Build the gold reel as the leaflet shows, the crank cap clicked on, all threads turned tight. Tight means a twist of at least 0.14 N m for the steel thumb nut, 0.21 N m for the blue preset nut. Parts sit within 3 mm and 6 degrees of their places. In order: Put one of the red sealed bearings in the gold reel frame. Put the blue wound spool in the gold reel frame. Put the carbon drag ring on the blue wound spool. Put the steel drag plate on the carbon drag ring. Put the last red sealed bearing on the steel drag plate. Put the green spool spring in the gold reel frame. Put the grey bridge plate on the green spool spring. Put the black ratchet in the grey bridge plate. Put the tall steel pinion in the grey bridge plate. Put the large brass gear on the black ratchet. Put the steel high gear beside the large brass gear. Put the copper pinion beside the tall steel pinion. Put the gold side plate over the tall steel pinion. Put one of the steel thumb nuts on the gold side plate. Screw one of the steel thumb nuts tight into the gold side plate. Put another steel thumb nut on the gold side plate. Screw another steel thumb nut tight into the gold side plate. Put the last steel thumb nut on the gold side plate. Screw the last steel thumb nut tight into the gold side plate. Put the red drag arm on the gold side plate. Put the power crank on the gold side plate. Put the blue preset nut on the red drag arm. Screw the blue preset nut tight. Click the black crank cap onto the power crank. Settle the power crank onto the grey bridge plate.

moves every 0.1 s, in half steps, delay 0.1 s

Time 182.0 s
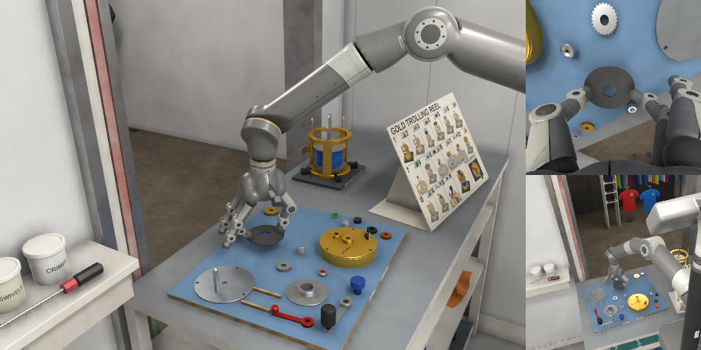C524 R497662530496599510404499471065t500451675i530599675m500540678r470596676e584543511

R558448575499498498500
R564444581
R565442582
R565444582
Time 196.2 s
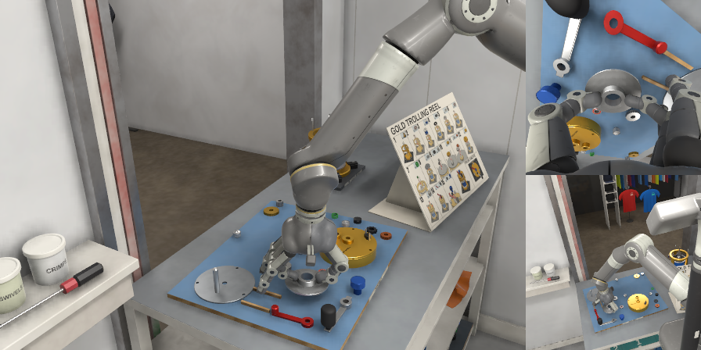C524 R520667481497599515401495510034t500470657i530595676m500528659r470596676e588526480

R510488524
R519478547
R527466570
R534456589498498501500
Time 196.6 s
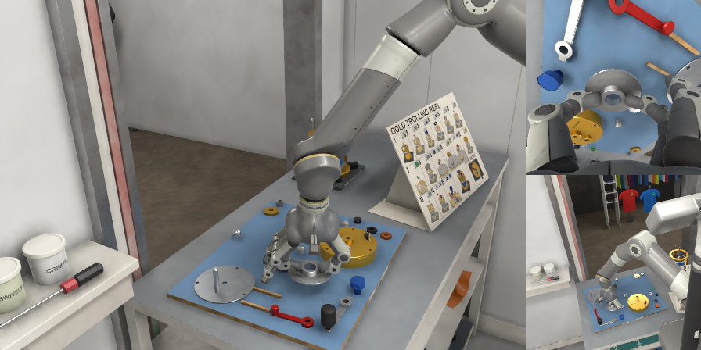C524 R522663488496599515401495510034t500470657i530595676m500528659r470596676e590523483

R539452600
R540450607
R541450608
R539452609
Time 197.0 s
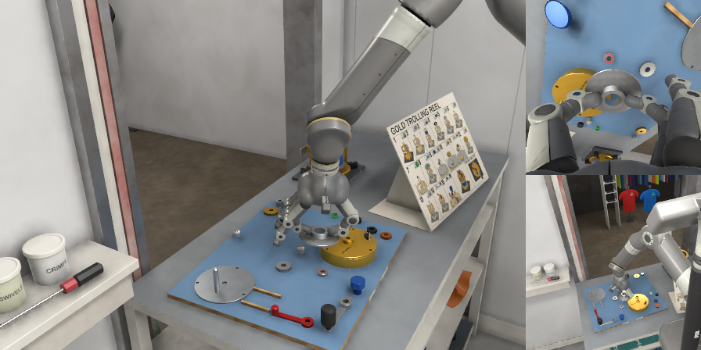C524 R530653511495599514401494509034t500470657i530595676m500528659r470596676e599513495

R536452609502498499500
R535454610
R535456610
R532456613
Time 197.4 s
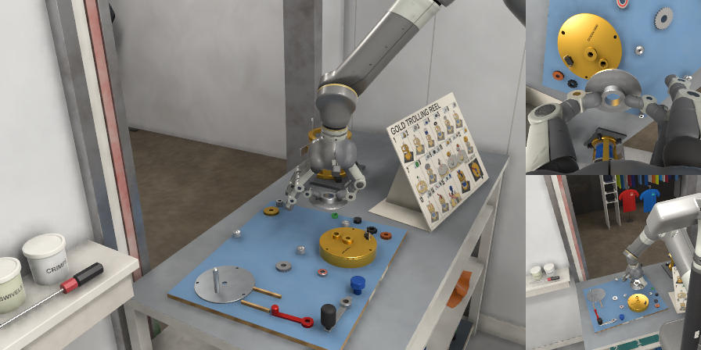C524 R538643535496599514400494508034t500470657i530595676m500528659r470596676e609506506

R531458614500500500500m500483494r500499500
R528460614
R526460615
R522462615502498499500
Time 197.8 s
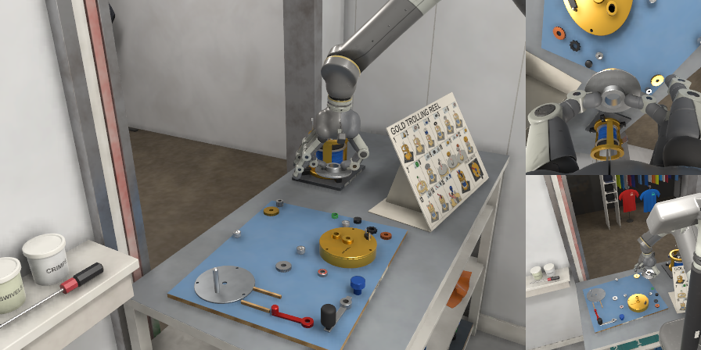C524 R544634560495599514400494508034t500470657i530595676m500528660r470595676e617504517

R520466616
R518468617
R518468620500500500500
R513470620
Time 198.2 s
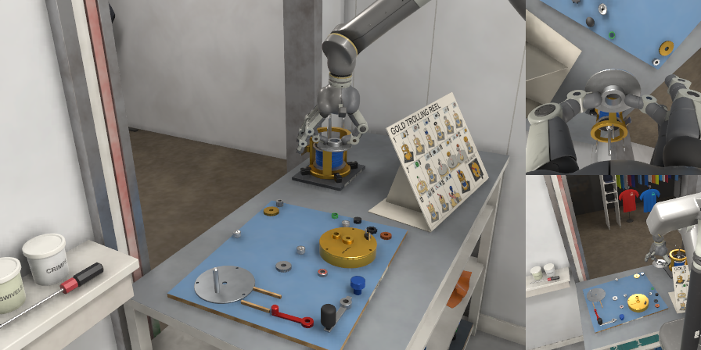C524 R548627586496599514400495507034t500470657i530595676m500528660r470595676e620507527

R511472621500498500500
R510474619
R510472619
R507474614
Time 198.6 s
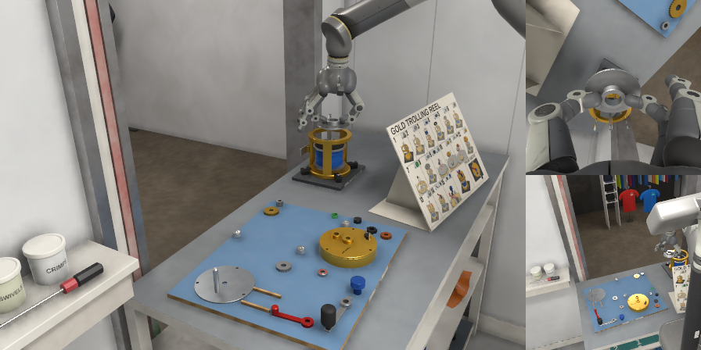C524 R550621613496599513400495506034t500470657i530595676m500528660r470595676e621516539

R509476609
R508484600503498501500
R505494587
R503508563
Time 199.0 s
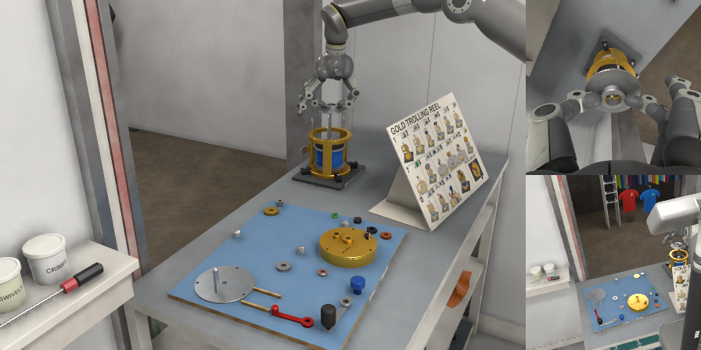C524 R551617636496599513400495505034t500470657i530595676m500528660r470595676e618532551

R501520532
R501518509
R500506500
hold
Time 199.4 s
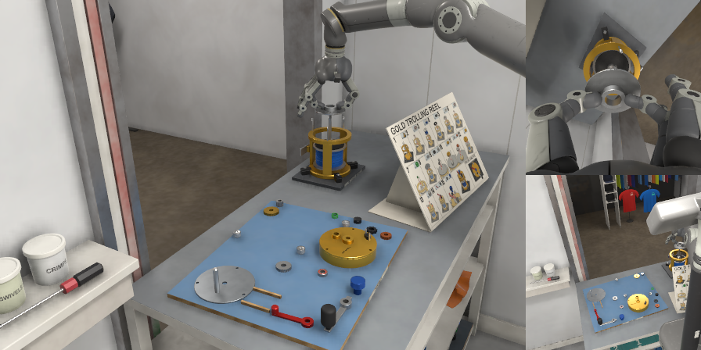C524 R552621643496599514400495505034t500470657i530595676m500528660r470595676e616544556

hold
R497504499
R497512499
R499520498
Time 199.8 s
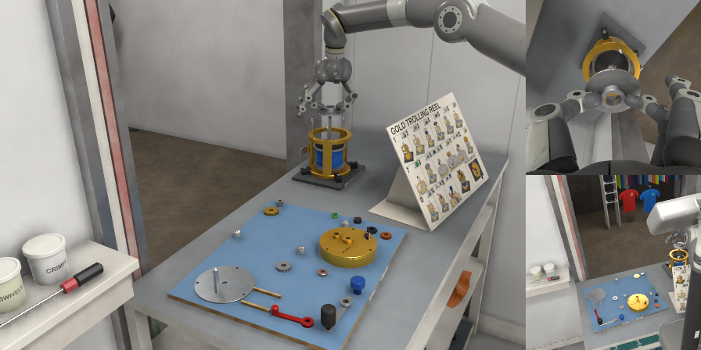C524 R551622643496599514400495505034t500470657i530595676m500528660r470595676e616544556

R500524500
R500536500
R500550500
R500558500
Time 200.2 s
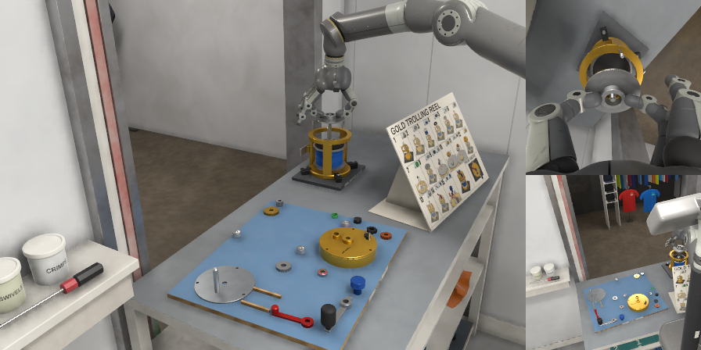C524 R551629643496599514400495505034t500470657i530595676m500528660r470595676e616546557

R500556500
R502542499
R500524500
R500510500
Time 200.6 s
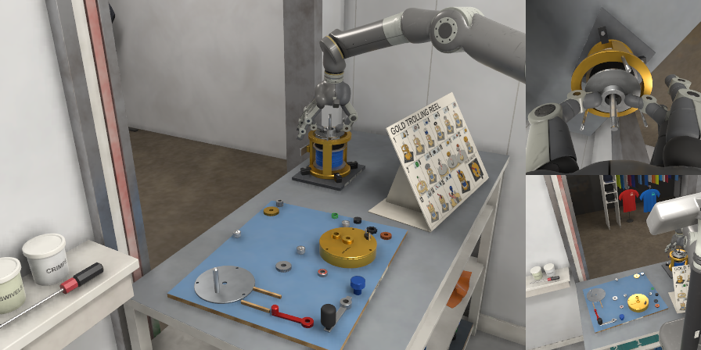C524 R551640643496599514400495505034t500470657i530595676m500528660r470595676e615550558

hold
hold
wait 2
Rt500509496m500486494
Rt500503499m500495499
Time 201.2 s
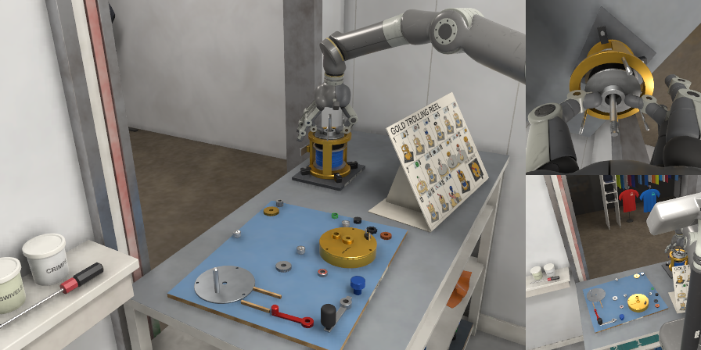C524 R551641643496599514400495505034t500470657i530595676m500528660r470595676e615551558

Rt500499500m500501500
Rt500498500m500502500
Rt500496500i500504498m500504500r500504498
Rt500497500i500516491r500515492
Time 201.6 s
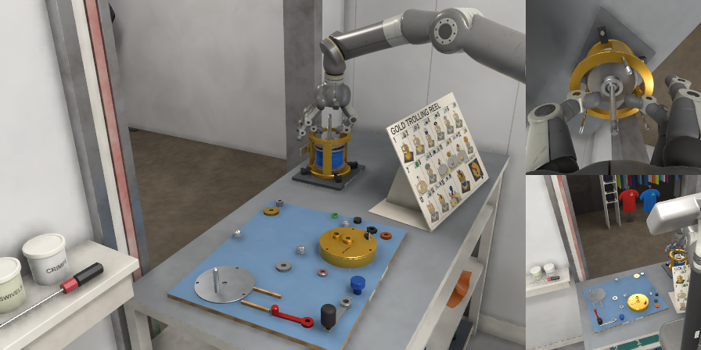C524 R551641643496599514400495505035t500469657i530595676m500528660r470595676e615551558

Ri500519489r500517491
Ri500519488r500520487
Ri500514489m500500499r500516489
R500488500i500510492r500511491
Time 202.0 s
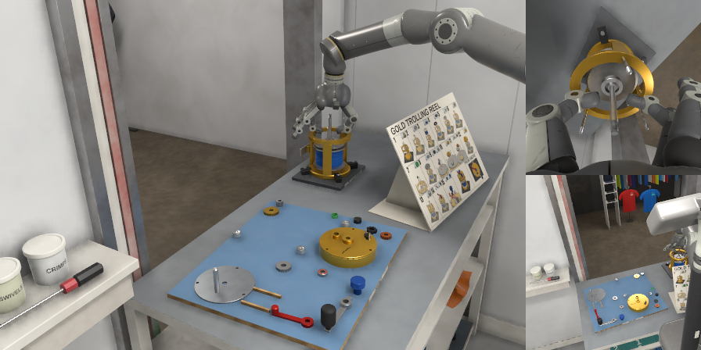C524 R551641643496599514400495505041t500467657i530614666m500532661r470612666e615551558

R500472500r500506495
R502444499i500504497
R500426493
R495422468r500505496
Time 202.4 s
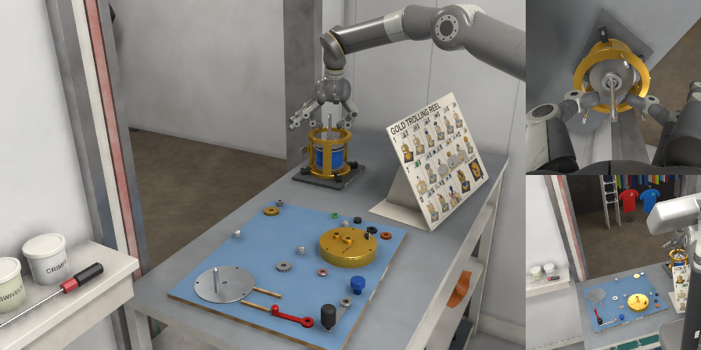C524 R551635643496599514400495505041t500466657i530624658m500531660r470621660e616548558

R488438437500498500500
R484476410499496498500r500502498e514414457
R482514395499496498500
R481534390499496498500
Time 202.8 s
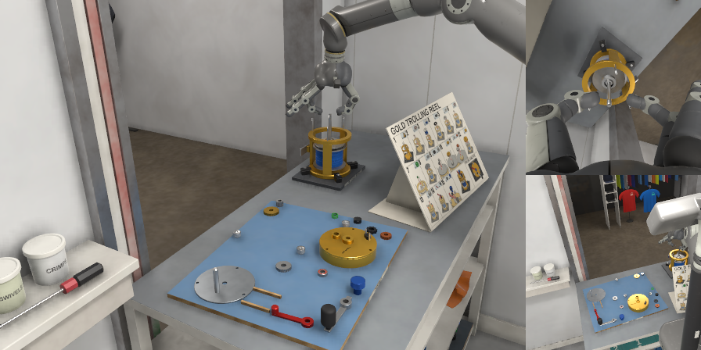C524 R549623630495599514400495503041t500466657i530625657m500531660r470625657e618531550

R482534387499494498500
R480532384499494498500
R481532386499496498500
R482534387499496498500
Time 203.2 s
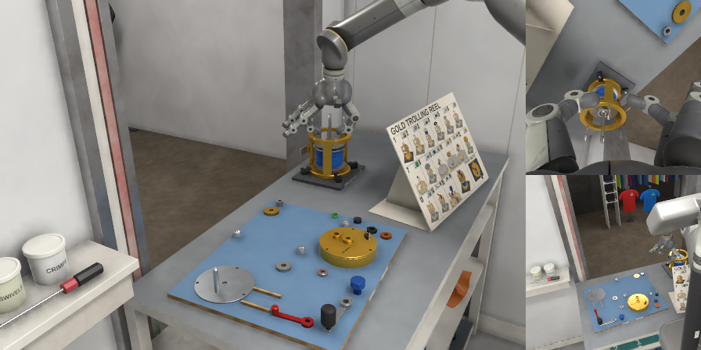C524 R546630605495599514400495499041t500466657i530625657m500531660r470624657e618519540

R481534386499494498500
R481532386499494498500
R482532387499496498500
R482534387499496498500
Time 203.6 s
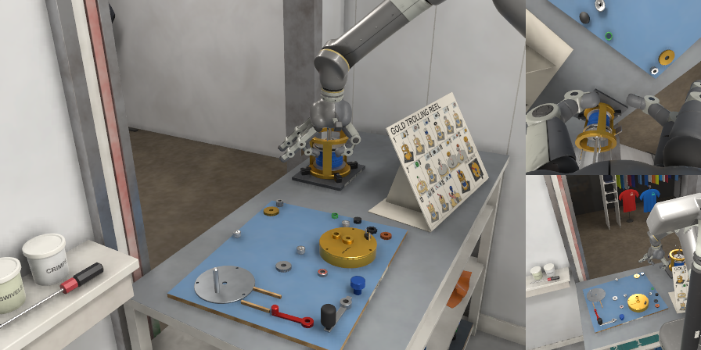C524 R542637580496599514400496496041t500466657i530625657m500531660r470624657e615513529

R479534387499496498500
R479532387499494498500
R481534386499494498500
R482534387499496498500
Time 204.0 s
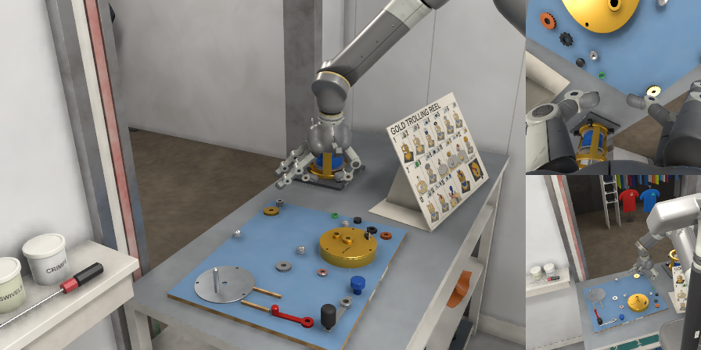C524 R538645555497599514400498492041t500466657i530625657m500531660r470624657e610511519

R481534386499496498500
R481534386499494498500
R479532387500494500500
R482532387500496500500
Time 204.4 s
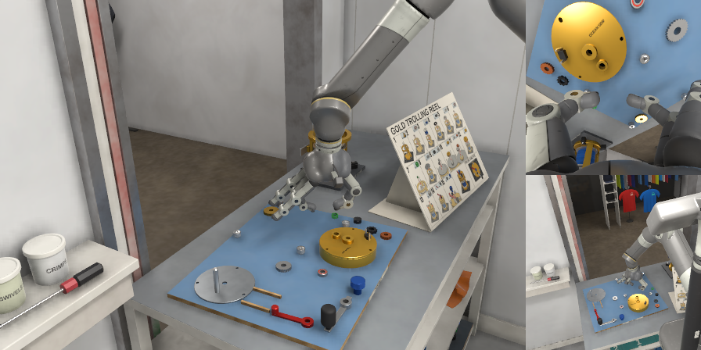C524 R534653529497599514401499489041t500466657i530625657m500531660r470624657e603512507

R483532389500496500500
R482530399499496498500
R485526416499496498500
R492526447
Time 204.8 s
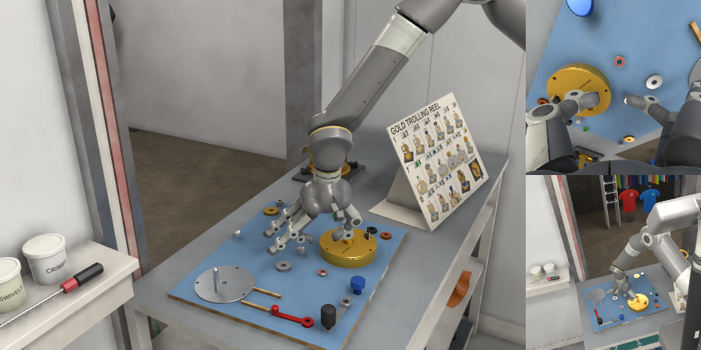C524 R531660505498599514401500486041t500466657i530625657m500531660r470624657e596516495

R496522474
R500514493
hold
R500500500
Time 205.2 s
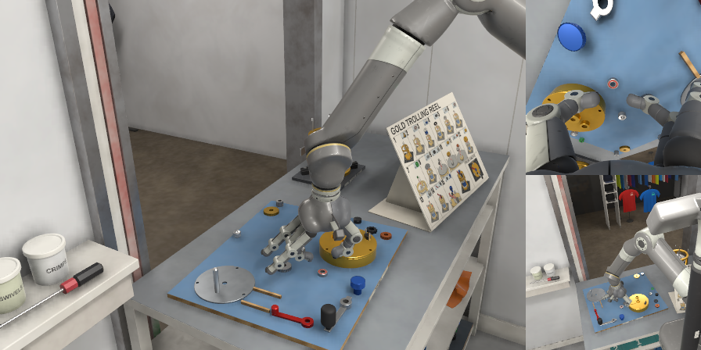C524 R530664497498599514401500485041t500466657i530625657m500531660r470624657e593519491

hold
Rt500504500m500497500
R500508500t500505500m500495500
R500520500t500501500m500499500
R500534500t500504499i500499501m500494498r500498502
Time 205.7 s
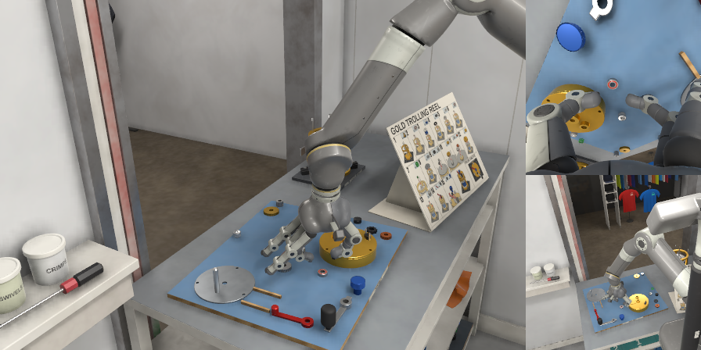C524 R530665497498599514401500485036t500469657i530625657m500529660r470624657e593519491

R500540500t500501500i500500499m500498500r500501499
R501534502t500503499i500499501m500493498r500498501
R501524502t500501501i500501499m500501501r500501499
R501512502t500503499i500501499m500495498r500499501
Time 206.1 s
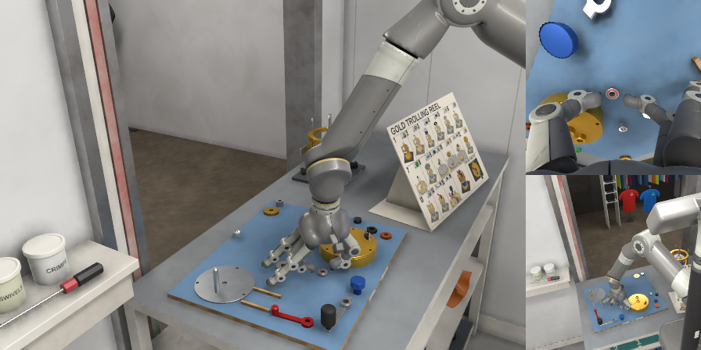C524 R530673497498599514401500485030t500471657i530622659m500525659r470623658e589525491

Rt500500501i500502498m500503502r500502499
Ri500503497
Ri500503497
Rt500503500m500497500
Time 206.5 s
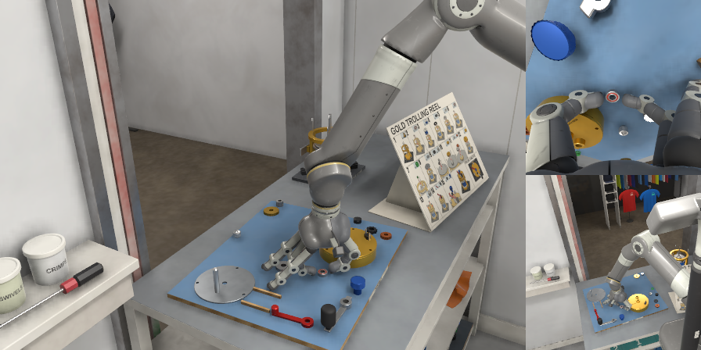C524 R530674497498599514401500485029t500472658i530622659m500525660r470624657e589526491

Rt500506500m500495500
Rm500495500
Rt500504500i500503497m500495500
Rt500503500m500495500
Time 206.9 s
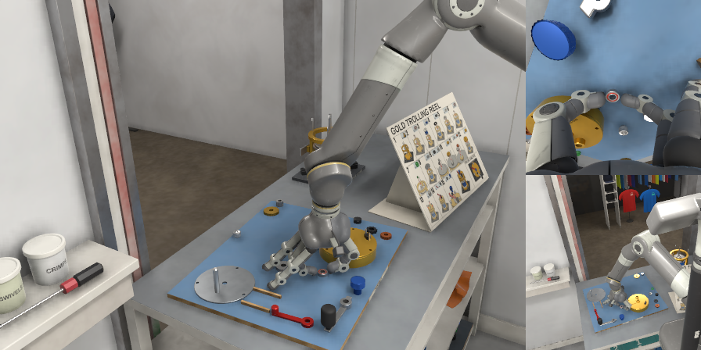C524 R530674497498599514401500485022t500476658i530622660m500522660r470623658e589525491

Rm500495500
Rt500503500m500495500
Rt500500499m500498499
Rt500501498i500501499m500496497r500499501
